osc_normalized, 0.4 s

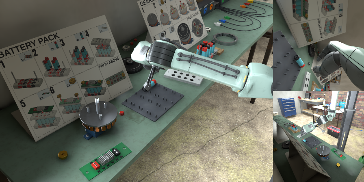R 341 468 104, 63 -28 -73, 54 83 15, 11, tips 20 35 149, 21 78 150, 8 52 90, -13 49 80. Base. Camera -537 393 642, 79 12 -60, 14 -99 -1

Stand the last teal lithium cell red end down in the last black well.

[-0.078, 0.066, -0.220, -0.111, -0.158, 0.014, 0.80, 0.000, 0.000, 0.000, 0.000, 0.000, 0.000, 0.000, 0.000, 0.000, 0.000, 0.000, 0.000, 0.000, 0.000, 0.000]
